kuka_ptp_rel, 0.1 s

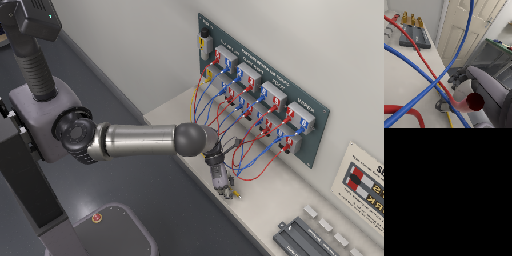R joints 106 45 28 100 74 81 22, 422 -372 19, 32 -34 -88, -71 -70 1, 17, tips 14 19 90, 14 60 91, 5 37 63, -8 34 56. Torso joints 769. Base. Camera -102 -914 1269, 36 52 -77, 80 -60 -4

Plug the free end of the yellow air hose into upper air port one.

PTP_REL {A1 -0.52, A2 0.01, A3 -0.20, A4 -0.61, A5 -0.51, A6 -0.93, A7 -1.24}
GRIP(18.0)
